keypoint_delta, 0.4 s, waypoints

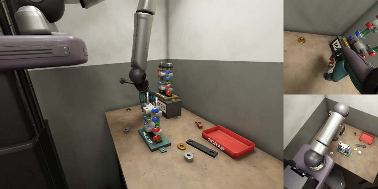R 5 297 692, -1 100 1, 40 -1 92, 38, tips 15 10 124, 16 82 125, 6 45 63, -10 43 56, -22 42 51. Base. Camera 372, -2 30 95, 100 6 0

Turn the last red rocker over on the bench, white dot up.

R456505475600488509550489489t500516498i500486499m500500500r500499500l501499500
